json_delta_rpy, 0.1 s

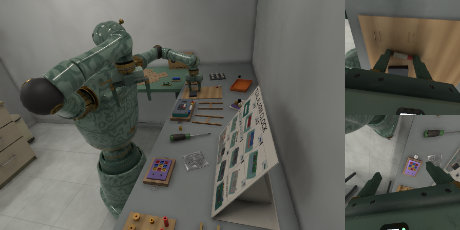R 346 -182 1082, -1 0 -100, 82 57 -1, 110. L 408 487 818, 0 1 -100, 100 -3 0, 55. Base. Camera 750 -757 1404, -34 79 -51, 94 33 -12

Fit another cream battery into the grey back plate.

{"left": {"position": {"x": -0.5, "y": 0.3, "z": 2.1}}}
